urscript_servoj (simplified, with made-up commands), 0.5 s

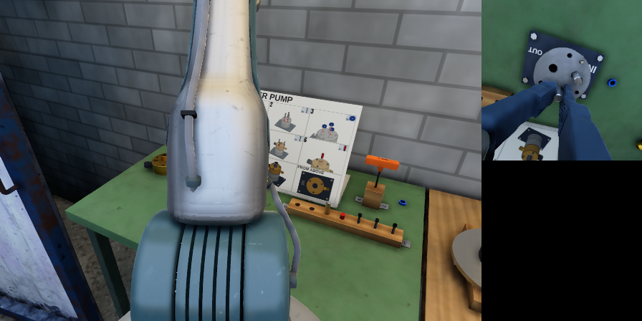R joints -22 38 115 3 26 22, 480 191 92, 1 2 -100, 4 100 2, 10. Torso joints 253. Base. Camera -130 -104 601, 77 37 -52, 43 -90 -2
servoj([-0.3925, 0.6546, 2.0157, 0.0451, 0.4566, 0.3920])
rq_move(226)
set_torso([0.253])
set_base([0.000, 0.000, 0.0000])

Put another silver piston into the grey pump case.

servoj([-0.3935, 0.6515, 2.0238, 0.0444, 0.4512, 0.3936])
rq_move(191)
set_base([0.000, 0.000, 0.0001])
